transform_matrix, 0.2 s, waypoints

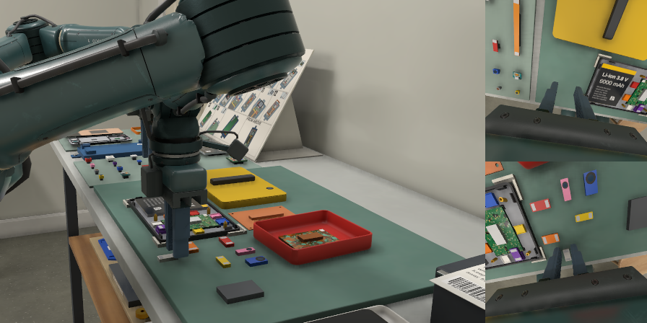R 344 -82 32, 0 0 -100, 1 -100 0, 19. L 399 241 84, 0 0 -100, 0 -100 0, 32. Base. Camera 118 -780 341, 41 88 -25, 91 -42 2
right matrix: 1.000 0.006 -0.003 0.344 0.006 -1.000 -0.003 -0.082 -0.003 0.003 -1.000 0.032; gripper: 0.019
left matrix: 1.000 0.001 -0.001 0.399 0.001 -1.000 -0.003 0.241 -0.001 0.003 -1.000 0.084; gripper: 0.032
base: 0.000 0.000 0.000

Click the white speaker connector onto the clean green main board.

right matrix: 1.000 0.006 -0.002 0.344 0.006 -1.000 -0.002 -0.082 -0.002 0.002 -1.000 0.026
left matrix: 1.000 0.002 -0.003 0.399 0.002 -1.000 -0.004 0.241 -0.003 0.004 -1.000 0.084
